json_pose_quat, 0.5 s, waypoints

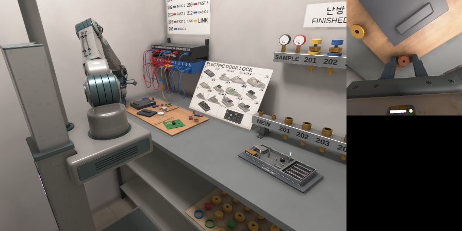R 363 483 24, 1 0 -100, -51 -86 -1, 35. Base. Camera -220 -750 511, 57 72 -40, 77 -64 -5
{"arm": {"position": [0.363, 0.483, 0.024], "rotation": [0.002, -0.964, 0.265, -0.003], "gripper": 0.035}, "base": [0.000, 0.000, 0.000]}

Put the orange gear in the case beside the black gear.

{"arm": {"position": [0.363, 0.484, 0.023], "gripper": 0.013}}
